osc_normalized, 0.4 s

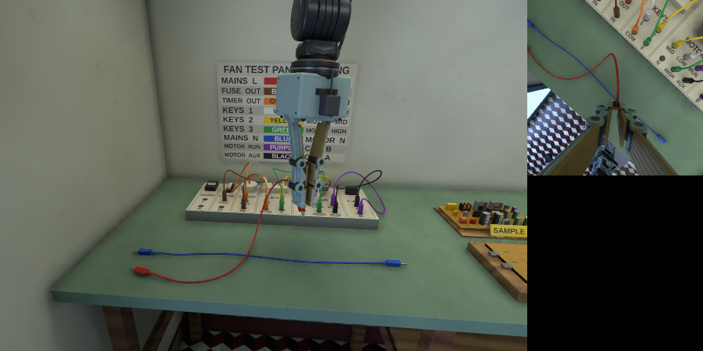R 320 -550 159, 3 9 -100, -82 -56 -7, 11. Base. Camera 361 2 416, 8 -93 -36, -100 -8 1

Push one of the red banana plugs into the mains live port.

[0.454, -0.269, 0.054, -0.262, -0.172, -0.268, 0.93, 0.000, 0.000, 0.000]
